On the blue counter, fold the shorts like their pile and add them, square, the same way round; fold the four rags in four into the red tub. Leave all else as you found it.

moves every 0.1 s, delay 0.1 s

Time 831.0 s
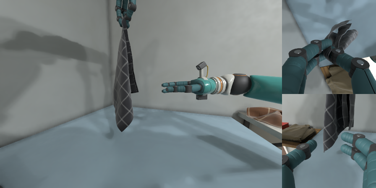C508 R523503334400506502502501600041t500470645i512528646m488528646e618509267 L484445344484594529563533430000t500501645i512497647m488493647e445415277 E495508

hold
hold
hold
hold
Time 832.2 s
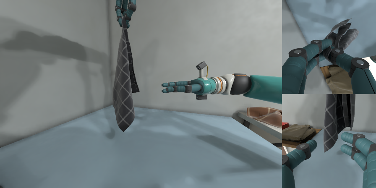C508 R523503334400506502502500600041t500470645i512528646m488528646e618509267 L484444344484594529564533430000t500500644i512497647m488493648e445415277 E495508

hold
hold
hold
hold
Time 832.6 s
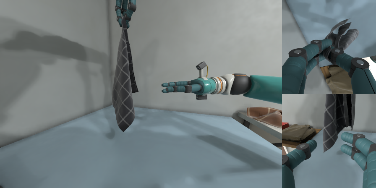C508 R523503334400506502502501600041t500470645i512528646m488528646e618509267 L484445344484594529564533430000t500500644i512497647m488493648e445415277 E495508

hold
hold
hold
hold
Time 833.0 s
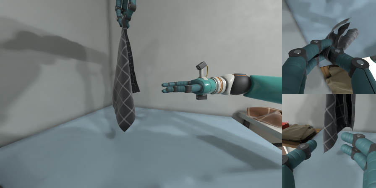C508 R523503334400506502502501600041t500470645i512528646m488528646e618509267 L484445344484594529563533430000t500500644i512496648m488493648e445415277 E495508

hold
hold
hold
hold
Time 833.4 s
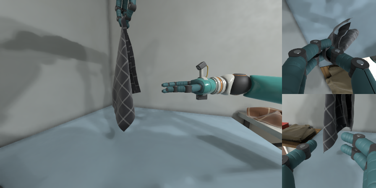C508 R523503334400506502502500600041t500470645i512528646m488528646e618509267 L484445344484594529563533430000t500500644i512496648m488493648e445415277 E495508

hold
hold
hold
hold
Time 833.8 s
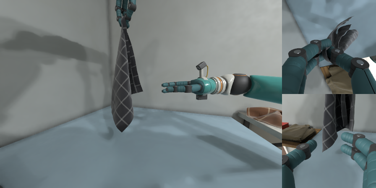C508 R523503334400506502502500600041t500470645i512528646m488528646e618509267 L484444344484594529563533430000t500500644i512496648m488493648e445415277 E495508

hold
hold
hold
hold
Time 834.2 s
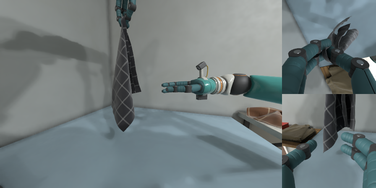C508 R523503334400506502502501600041t500470645i512528646m488528646e618509267 L484445344484594529563533430000t500500644i512496648m488493648e445415277 E495508

hold
hold
hold
hold
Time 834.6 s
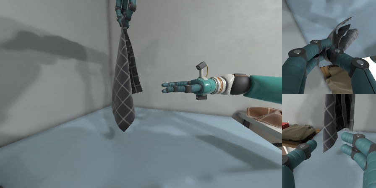C508 R523503334400506502502501600041t500470645i512528646m488528646e618509267 L484445344484594529564533430000t500500644i512496647m488493648e445415277 E495508

hold
hold
hold
hold
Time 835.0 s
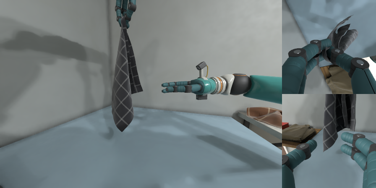C508 R523503334400506502502500600041t500470645i512528646m488528646e618509267 L484445344484594529564533430000t500500644i512496648m488493648e445415277 E495508

hold
hold
hold
hold
hold
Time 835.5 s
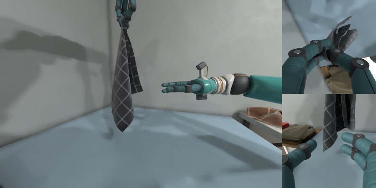C508 R523503334400506502502500600041t500470645i512528646m488528646e618509267 L484445344484594529564533430000t500500644i512496648m488493648e445415277 E495508

hold
hold
hold
hold
hold
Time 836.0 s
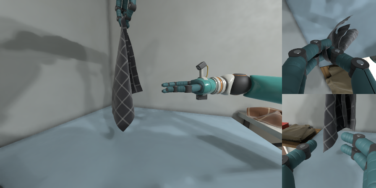C508 R523503334400506502502500600041t500470645i512528646m488528646e618509267 L484444344484594529563533430000t500500644i512496647m488493648e445415277 E495508

hold
hold
hold
hold
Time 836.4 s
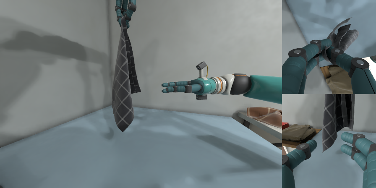C508 R523503334400506502502501600041t500470645i512528646m488528646e618509267 L484445344484594529563533430000t500500644i512496647m488493648e445415277 E495508

hold
hold
hold
hold
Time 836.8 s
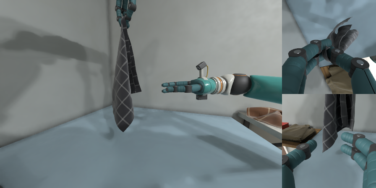C508 R523503334400506502502500600041t500470645i512528646m488528646e618509267 L484445344484594529563533430000t500500644i512496647m488493648e445415277 E495508

hold
hold
hold
hold
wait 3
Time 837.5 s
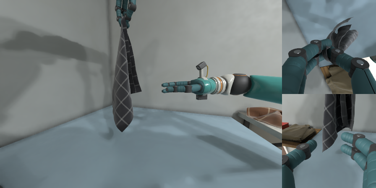C508 R523503334400506502502500600041t500470645i512528646m488528646e618509267 L484445344484594529563533430000t500500644i512497647m488493648e445415277 E495508

hold
hold
hold
hold
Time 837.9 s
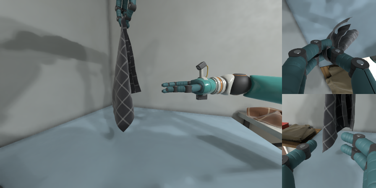C508 R523503334400506502502500600041t500470645i512528646m488528646e618509267 L484445344484594529563533430000t500500644i512497647m488493648e445415277 E495508

hold
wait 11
R497500501500502500500t500505500i500495500m500495500
R493499502500505500500t500502500i500499500m500500501
R490499502500507500500t500508498i500494499m500494499
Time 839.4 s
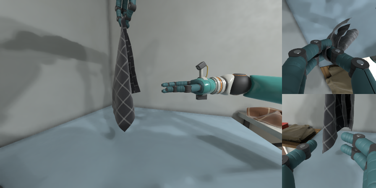C508 R523503334400506503503500600039t500471645i512528646m488527646e618509267 L484445344484594529563533430000t500501645i512497647m488493648e445415277 E495508

R487500502500509499500t500502500i500497500m500497500
R485500503500510499500t500504501i500496501m500495500
R484499503500510499500t500502501i500497500m500496500
R485499503500510499500t500504500i500496500m500496500
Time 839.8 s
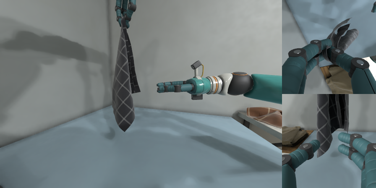C508 R517502335401507516516501599030t500476645i512523646m488523646e619508266 L484445344484594529563533430000t500501645i512497647m488493648e445415277 E495508

R485499503500510499500t500507498i500494499m500494499
R485499503500510499500t500517494i500486496m500487496
R486499503500510500500t500502500i500498500m500498500e504479509
R488499502500508500500t500507498i500494498m500494498
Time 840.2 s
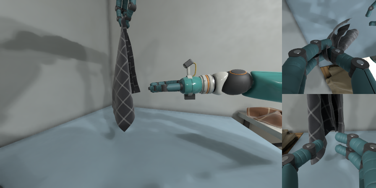C508 R510502337405508530531500595014t500485643i512516645m488516645e620504268 L484445344484594529563533430000t500501644i512497647m488493648e445415277 E495508

R492500502500505499500t500492503i500506502m500506502
R496500501500503500500
R499500500500501500500
R500500500
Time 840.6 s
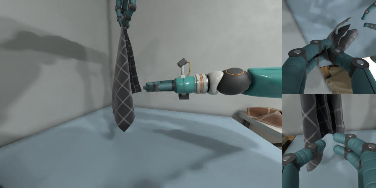C508 R507502338408508539539500592015t500484644i512516646m488516646e621496271 L484445344484594529563533430000t500500644i512497647m488493648e445415277 E495508

hold
hold
hold
hold
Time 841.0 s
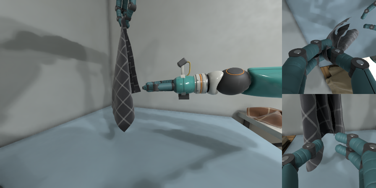C508 R507502338408508539539500592020t500481645i512518646m488518646e621496271 L484445344484594529563533430000t500500644i512497647m488493648e445415277 E495508

hold
hold
hold
hold
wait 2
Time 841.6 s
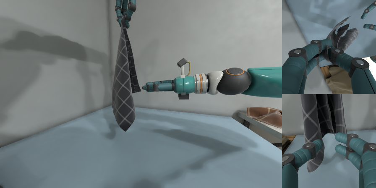C508 R507502338408508539539500592020t500481645i512518646m488518646e621496271 L484445344484594529563533430000t500500644i512497647m488493647e445415277 E495508

hold
hold
hold
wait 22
R498500502
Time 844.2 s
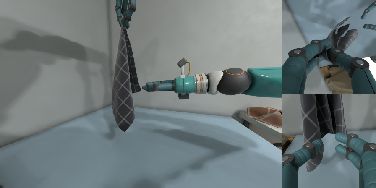C508 R507502338408508539539500592020t500481645i512518646m488518646e621496271 L484445344484594529563533430000t500500644i512497647m488493647e445415277 E495508

R494500503
R491500505
R489500507
R488501508
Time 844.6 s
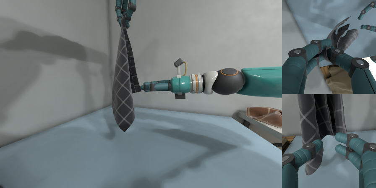C508 R504502340408508539539500592020t500481645i512518646m488518646e619496274 L484445344484594529563533430000t500500644i512497647m488493647e445415277 E495508

R487501507
R487501506
R487501506
R487501505
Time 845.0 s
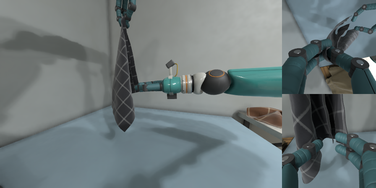C508 R498503343408508539539500592020t500481645i512518646m488518646e615495279 L484445344484594529563533430000t500500644i512497647m488493647e445415277 E495508

R487501506
R487501506
R488501505
R490501504
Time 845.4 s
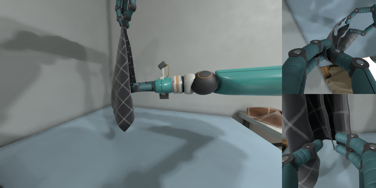C508 R492503345408508539539500592020t500481645i512518646m488518646e610493284 L484445344484594529563533430000t500500644i512496647m488493647e445415277 E495508

R493501503
R496500502
hold
hold
